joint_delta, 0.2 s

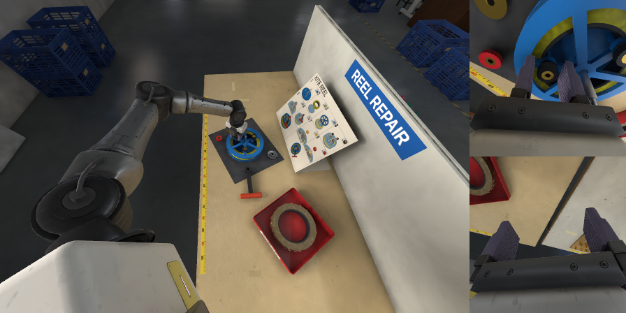R joints 104 72 -94 125 99 -95 53, 400 -340 361, 0 0 -100, 0 -100 0, 94. L joints 68 60 -94 81 82 -65 -134, 520 453 68, 0 0 -100, 39 -92 0, 36. Torso joints 409. Head 52 60. Camera 200 53 741, 30 39 -87, 79 -61 0

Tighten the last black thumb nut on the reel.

R501500500500501499500500 L503500496501502500799500 E499500
